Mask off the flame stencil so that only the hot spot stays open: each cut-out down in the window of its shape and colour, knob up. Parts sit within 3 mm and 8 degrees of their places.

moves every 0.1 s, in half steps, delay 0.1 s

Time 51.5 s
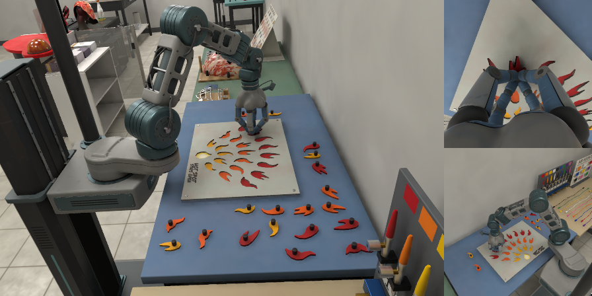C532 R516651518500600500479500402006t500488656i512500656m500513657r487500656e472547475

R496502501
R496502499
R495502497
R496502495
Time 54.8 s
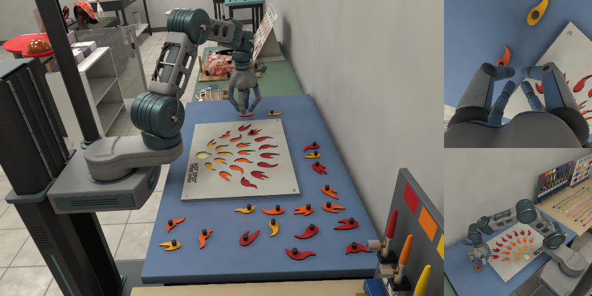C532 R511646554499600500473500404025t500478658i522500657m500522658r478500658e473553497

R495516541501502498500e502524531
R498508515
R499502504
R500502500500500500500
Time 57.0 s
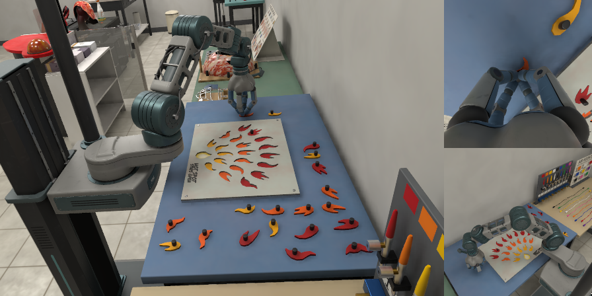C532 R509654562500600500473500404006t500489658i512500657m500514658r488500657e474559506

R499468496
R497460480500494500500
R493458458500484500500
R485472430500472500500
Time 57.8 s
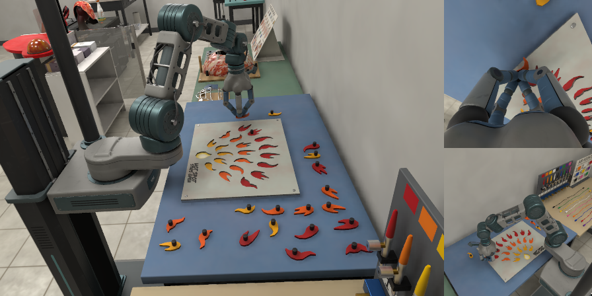C532 R505644539500600501502501400006t500489658i512500657m500514658r488500657e469548488

R477500394498460501500
R478500398500462500500
R480500410501466502500
R484506436499476502500
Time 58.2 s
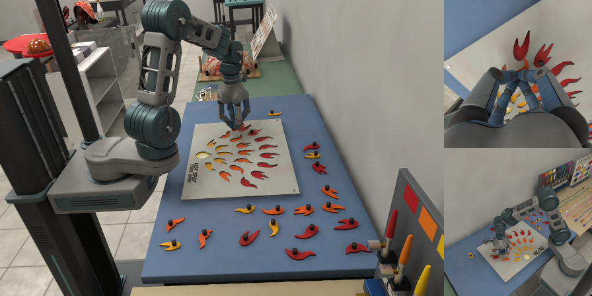C532 R500645517501600501532501405006t500489658i512500657m500514658r488500657e463542470

R491512461498486501500
R498510484498492501500
hold
hold
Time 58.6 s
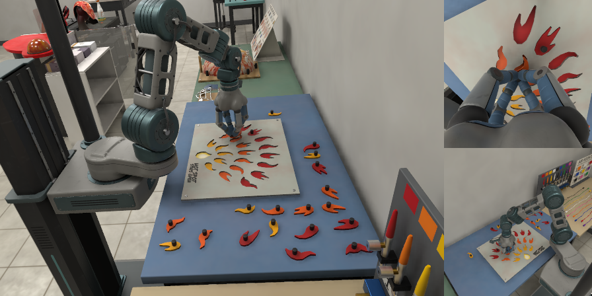C532 R498646510500600500541500409006t500489658i512500657m500514658r488500657e460540463

R500500500
hold
R499510498
R499520498
R500522500
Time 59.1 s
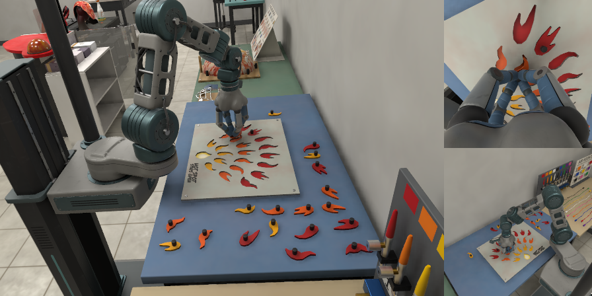C532 R498647510500600500541500409006t500489658i512500657m500514658r488500657e461540464

R501516502
R500512500
R500508500
R500504500
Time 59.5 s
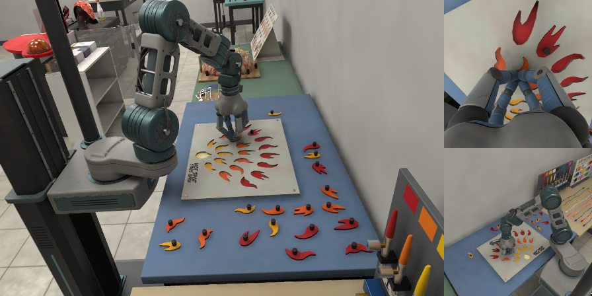C532 R498651510500600500541500409006t500489658i512500657m500514658r488500657e462541466

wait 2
Rt500509495i488500493m500485492r513500493
Rt500503499i496500498m500495498r504500498
Rt500499500i501500500m500501500r499500500
Rt500497500i503500500m500503500r497500500
Rt500495500i505500500m500505500r495500500
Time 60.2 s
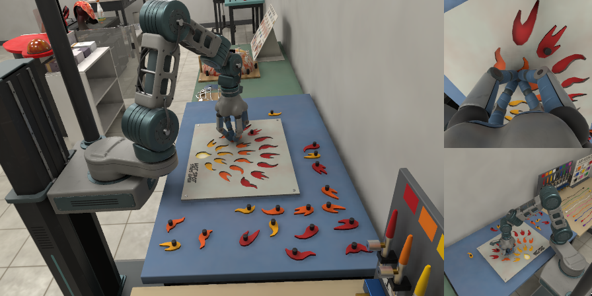C532 R498651510500600500541500409008t500488658i514500658m500515659r486500658e462541466

Rt500489499i510500499m500510499r490500499
Rt500491499i507500500m500507499r493500500
Rt500495499m500504499
Rt500499500i501500500r499500500
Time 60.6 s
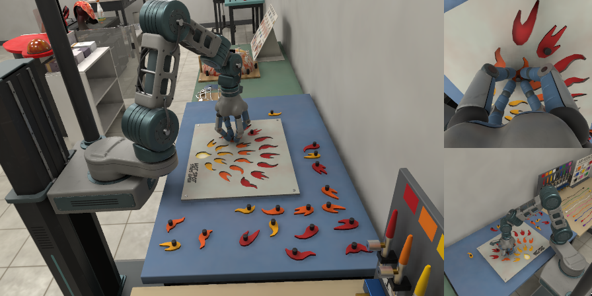C532 R498651510500600500541500409024t500479657i521500657m500522658r479500657e462541466

Rm500499500
R500498500
R500484500
R501468502500502500500
R513468517500510500500
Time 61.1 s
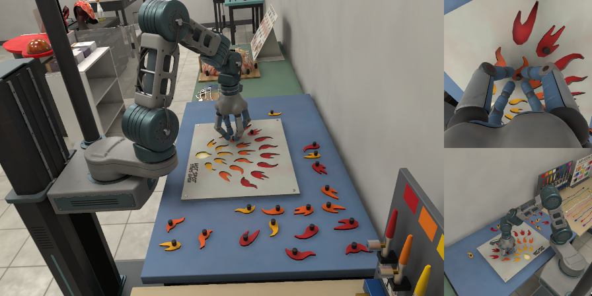C532 R498649510500600500541500409026t500478657i522500657m500522658r478500657e462541465

R531480537500520500500
R555492566498534501500e539526552
R574498590500546500500
R581500598500552500500
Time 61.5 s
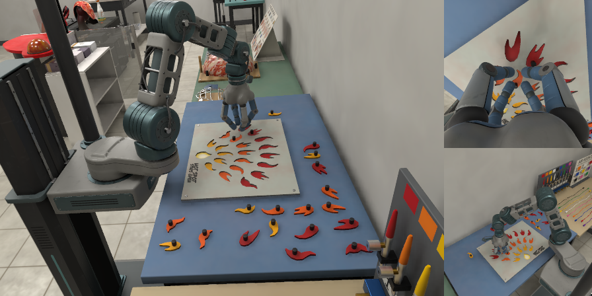C532 R507645520500600500523500403025t500478657i522500657m500522658r478500657e465543470

R582502602500554500500
R582500602499554498500
R583502600501554498500
R578508595501552498500
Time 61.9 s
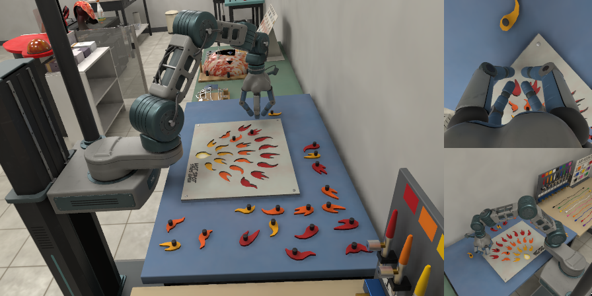C532 R524645542499600499483499401025t500478657i522500657m500522658r478500657e478553490

R569514585501546498500
R550516563501532498500
R531516537501520498500
R515510517
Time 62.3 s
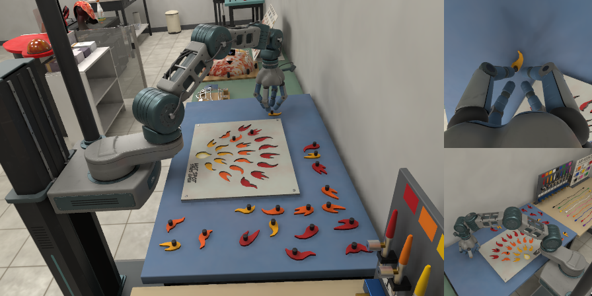C532 R537648557499600500455499411025t500478657i522500657m500522658r478500657e487567507

hold
hold
hold
R500514500t500505500i495500500m500495500r505500500
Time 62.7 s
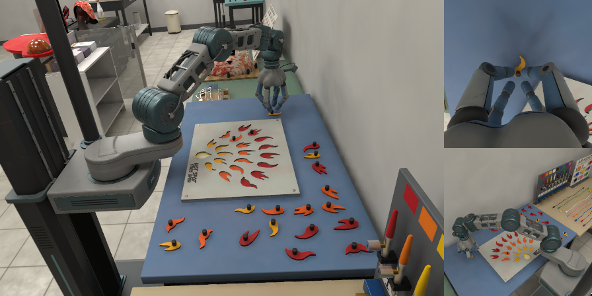C532 R538649558500600500453500412025t500478657i522500657m500522658r478500657e488570509

R500526500
R500524500t500505500m500495500
R500514500t500505500i495500500m500495500r505500500
Rt500505500i495500500m500495500r505500500
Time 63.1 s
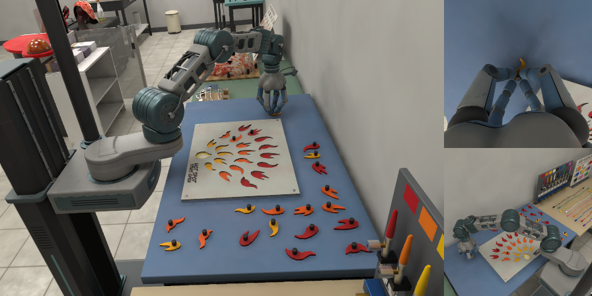C532 R538653559500600500453500412016t500483657i518500657m500517658r482500657e488571509

R499502498t500505500i495500500m500495500r505500500
Rt500505500i495500500m500495500r505500500
R500500500t500501499i499500499m500498499r501500499
Rt500505497i493500496m500492496r507500496
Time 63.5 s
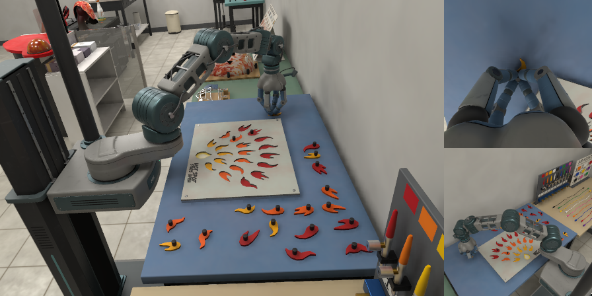C532 R538653558500600500453500412008t500487658i514500658m500514659r486500658e488571509

Rt500509494i487500492m500486491r513500492
Rt500511493i483500490m500482489r517500490
Rt500511494i484500491m500483490r516500491
Rt500510495
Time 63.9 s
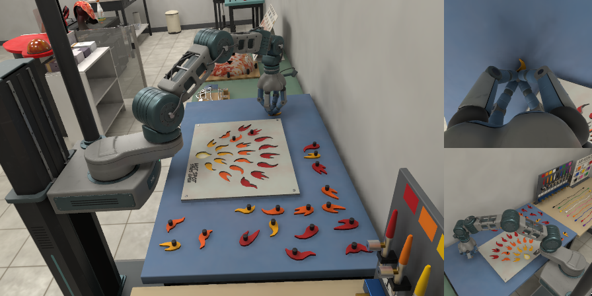C532 R538654559500600500453500412006t500488656i513500657m500513657r488500657e488571509

Rr515500492
R500498500
R500484500
R498468499500498500500
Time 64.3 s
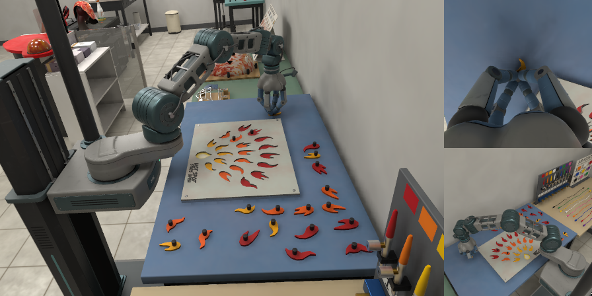C532 R538653559500600500453500412006t500488657i513500657m500513657r488500657e488571509

R491460488500482500500
R483460476500460500500
R471472456500430500500e482464451
R460490445500404500500e477462438
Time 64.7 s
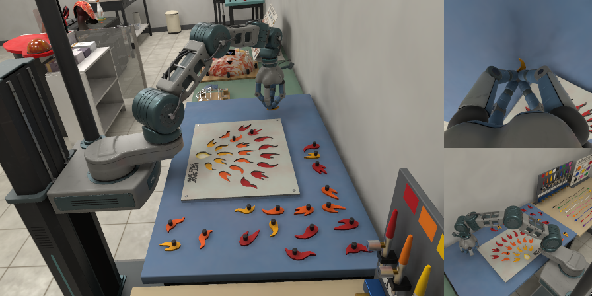C532 R536645555500600500473500404006t500488657i513500657m500513657r488500657e486566506

R455498436500392500500e474460435
R453500436500390500500e472462437
R454500438499388502500e473470439
R454498438499388502500
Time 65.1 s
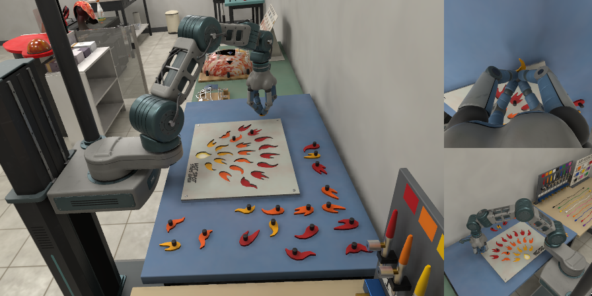C532 R526645542501600500550500413006t500488657i513500657m500513657r488500657e480557492

R456498437499390502500
R453500436499390502500
R453500436501390502500
R456500437501390502500
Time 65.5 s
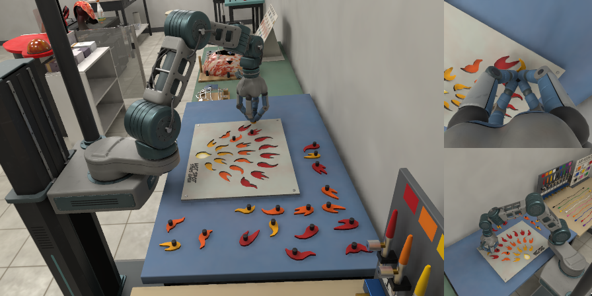C532 R516645528500600500598500478006t500488657i513500657m500513657r488500657e474551480

R456500437500390500500
R454500438498390501500
R453498436498390501500
R456498437499390502500
